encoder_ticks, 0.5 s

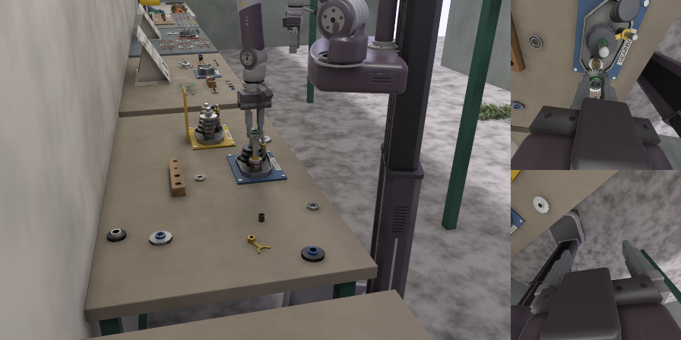R joints 54 26 0 132 1 22 -55, 240 -434 310, 0 0 -100, 0 -100 0, 94. L joints -24 37 33 115 2 -5 -43, 307 78 154, 0 1 -100, -90 -43 0, 24. Torso joints 927. Base. Camera 61 1400 648, 17 -89 -43, -98 -18 -1
2662,2339,2046,3554,2055,2300,1426,94,1773,2470,2419,3356,2076,1997,1559,24,927,0,0,2048

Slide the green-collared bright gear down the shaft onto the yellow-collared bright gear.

2662,2337,2045,3555,2055,2304,1427,94,1774,2500,2416,3347,2072,1979,1563,0,926,0,0,2048
